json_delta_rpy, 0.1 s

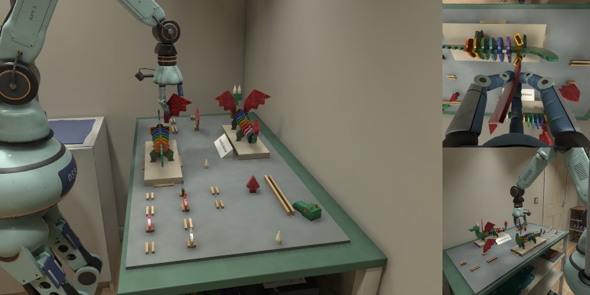R 404 106 169, -1 -4 -100, 43 90 -4, 2, tips 0 -12 146, 5 5 145, -7 5 144. Base. Camera 449 -1037 514, 11 91 -39, 99 -11 1

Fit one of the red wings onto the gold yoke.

{"arm": {"position": {"x": -0.4, "y": 0.3, "z": -4.3}, "rotation": {"roll": -0.4, "pitch": -0.3, "yaw": -0.4}, "grip": 0.00}}
